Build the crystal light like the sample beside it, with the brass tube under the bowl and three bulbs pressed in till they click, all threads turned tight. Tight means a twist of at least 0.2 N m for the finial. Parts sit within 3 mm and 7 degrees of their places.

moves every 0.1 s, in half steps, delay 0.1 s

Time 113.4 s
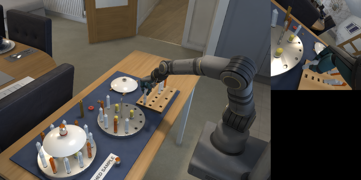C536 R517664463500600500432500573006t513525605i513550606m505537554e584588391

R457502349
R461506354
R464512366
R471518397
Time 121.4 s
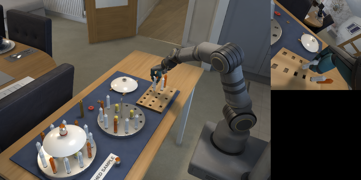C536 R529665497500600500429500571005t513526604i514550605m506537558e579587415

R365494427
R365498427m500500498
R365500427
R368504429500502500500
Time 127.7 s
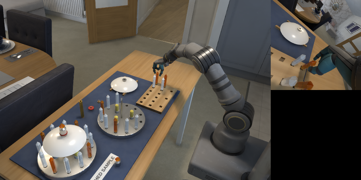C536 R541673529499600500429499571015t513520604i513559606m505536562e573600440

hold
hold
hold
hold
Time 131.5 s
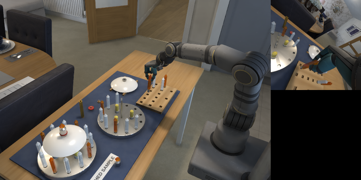C536 R522645469500600500429500570005t513526604i514550606m506538553e593584394

R464558377
R469580396
R476598421
R484598448499498498500
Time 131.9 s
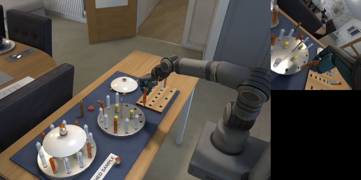C536 R516654448500600500429500570005t513526604i514550606m506538553e592590379

R492584473
R498562488
R499536496
R500518500
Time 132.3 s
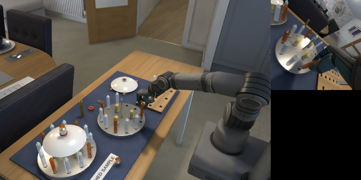C536 R514667443501600500428500570005t513526604i514550606m506538553e590591379

hold
hold
hold
hold
hold
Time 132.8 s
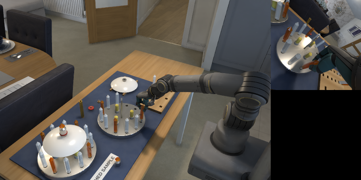C536 R514668443501600500428500570005t513526604i514550606m506538553e590591379

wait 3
R500500504
R500504506
R500506506
R500510506
R500512504
R499512503
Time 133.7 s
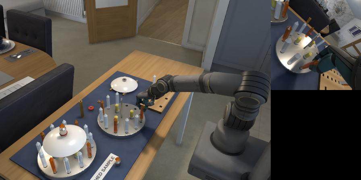C536 R514669443501600500428500570005t513526604i514550606m506538553e589591380

R499512503t502508498
R498514501
R498514501
R498514501
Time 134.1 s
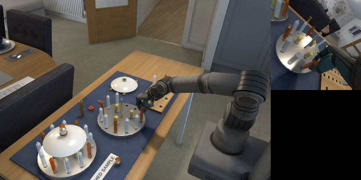C536 R514671443500600500428500570006t513526605i514550606m506538553e588591381

R501510502
R501506502
hold
hold
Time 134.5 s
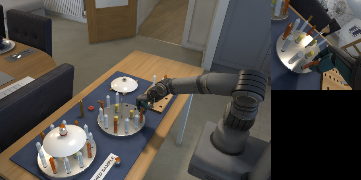C536 R514673443500600500428500570006t513526605i514550606m506538553e588591381

hold
Rt501507498i501493498
Rt500503499i500497499
Rt500499500i500501500
Rt500499500i500501500
Rt500498500i500502500
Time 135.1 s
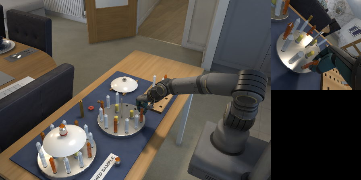C536 R514673443501600500428500570007t513525605i513551606m506538553e588591381

Rt500498500i500502500
Rt500495500i500506500m500500501
Ri500506500m500500502
Rt500498500m500499506
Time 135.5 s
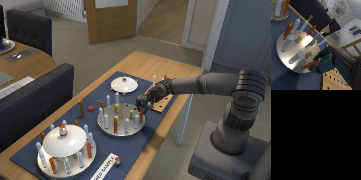C536 R514673443500600500428500570013t513521605i514556606m506538554e588591381

Ri499502500m500499506
Ri499501499m500499506
hold
R499498503
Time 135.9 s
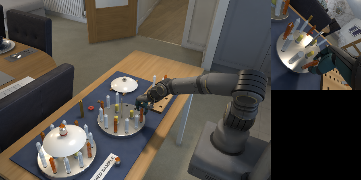C536 R514673443501600500428500570015t513520605i513559606m506536560e588591381

R499484503
R502466506m500501501
R511446524
R524434551
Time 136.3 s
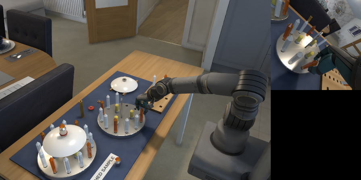C536 R514670443501600500428500570015t513520605i513559605m506536562e589590381

R538438582
R550452607
R557468622
R562480628
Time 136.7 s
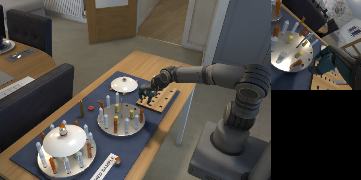C536 R520661455500600500428500570016t513520605i513559605m506537562e592586389

R563488632501498502500
R563492630
R554498614
R544500592500500500500
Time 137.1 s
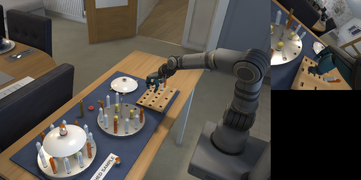C536 R528659473500600500428500569016t513520605i513559605m506537562e595582401

R534498573
R529496564
R531496570
R540500587
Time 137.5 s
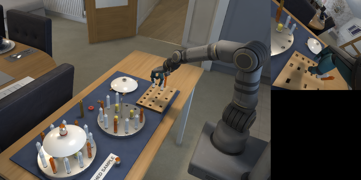C536 R535659487500600500427500569016t513520605i513559605m506537562e598581414

R550506607
R557510622
R563516630501498502500
R563522632e433544583
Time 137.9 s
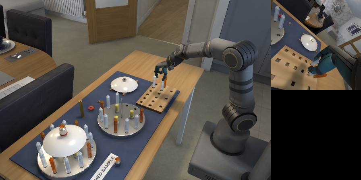C536 R542659502500600500428501569016t513520605i513559605m506537562e588584420

R560536623
R547558595
R533574564
R518572536
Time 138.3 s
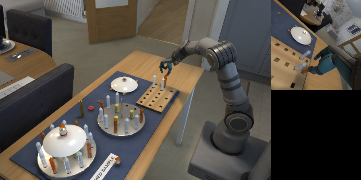C536 R550664518500600500427500568016t513520605i513559605m506537562e581590430

R508556516
R502534506
R503518501
hold
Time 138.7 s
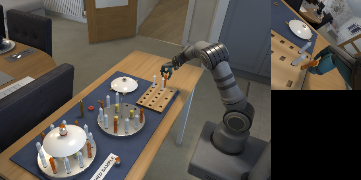C536 R552674523499600500427500568016t513520605i513559605m506537562e579594436

hold
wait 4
R499500498
hold
hold
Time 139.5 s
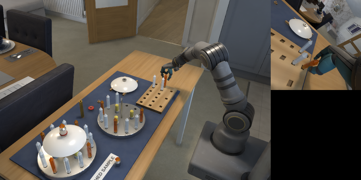C536 R552675523499600500427499568016t513520605i513559605m506537562e579594437

hold
Rt500502500
Rt500505500i500496500
Rt500505500
Rt499505500i500496500
Rt499504500i500496500
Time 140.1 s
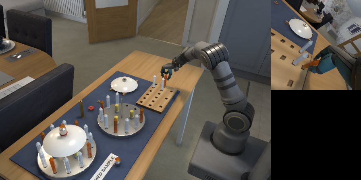C536 R552675523499600500427499568010t513524605i513556605m506537562e579594437

Rt500505500i500496500
Rt500505500i500496500
Rt500502499i500498499
Rt500506498i501494498m500500498
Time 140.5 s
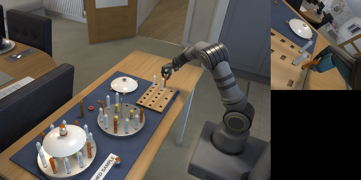C536 R552675523499600500427499568005t513527605i513554606m506537562e579594437

Rt501508497i502492498m500500497
Ri501493498
R500486500t501506498m500500497
R500468500t500503499i500496499
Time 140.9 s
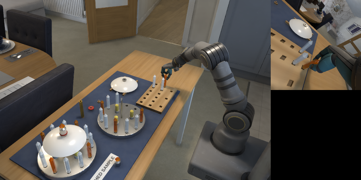C536 R552675523499600500427500568004t513528604i513553605m506537560e579594436

R498438501i500497499m500500497
R496410500
R489386494e514478465
R484372485e514476458
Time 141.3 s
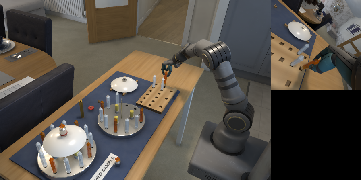C536 R552665523499600500427499568005t513527604i513553605m506537557e581591433

R467372470
R451380455
R431406438
R415434423497502499500
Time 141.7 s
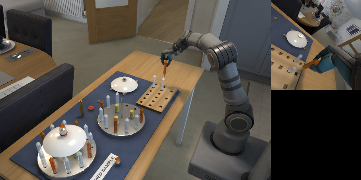C536 R547646518499600500427499568005t513527604i513553605m506537556e583587425

R401464414
R394482408
R391494405t501505499i501495499e493498447
R391500405t501506499i501494499e484502448
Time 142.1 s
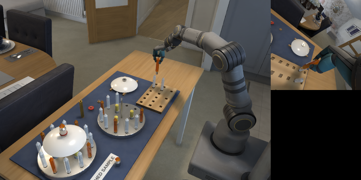C536 R534640506500600499428500569005t513527604i513553605m506537556e584586419

R390508403t501505499i501495499m500500499e475508447
R392514402t500504499i500496499
R395528405i500497499
R398542408500502500500m500500501
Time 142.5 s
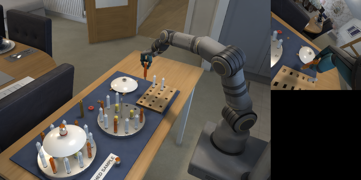C536 R515641490500600499428501569005t513527605i513553605m506537556e580587409

R406564418
R416584427
R435602443
R455610461
